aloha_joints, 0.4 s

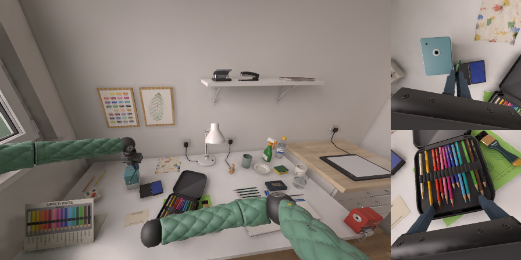R joints 62 7 -103 110 27 -101 116, 541 197 51, 56 -9 -83, -17 -99 0, 104. L joints 92 65 -111 98 79 -63 45, 799 500 177, 21 3 -98, 14 -99 0, 7. Torso joints 740. Base. Camera 152 19 791, 89 12 -43, 14 -99 0
[1.610, 1.132, -1.929, 1.712, 1.371, -1.093, 0.784, 0.06, 1.074, 0.117, -1.800, 1.921, 0.465, -1.767, 2.020, 0.94, 0.740, 0.000, 0.000, 0.000]

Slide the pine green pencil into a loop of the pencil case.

[1.595, 0.998, -1.961, 1.775, 1.296, -1.079, 1.001, 0.00, 1.074, 0.122, -1.795, 1.923, 0.476, -1.760, 2.015, 0.94, 0.729, 0.000, 0.000, 0.000]
